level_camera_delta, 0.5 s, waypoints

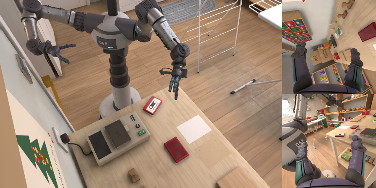R -330 616 680, 99 7 -15, -16 14 -98, 83, tips 0 -50 96, 8 49 97, -8 49 97. L 128 573 414, -18 35 -92, 31 91 29, 83, tips 0 50 96, 8 -49 97, -8 -49 97. Camera 1707, 1 81 58, 100 -1 0

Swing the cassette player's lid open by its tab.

R500500500 L398517437494500474500
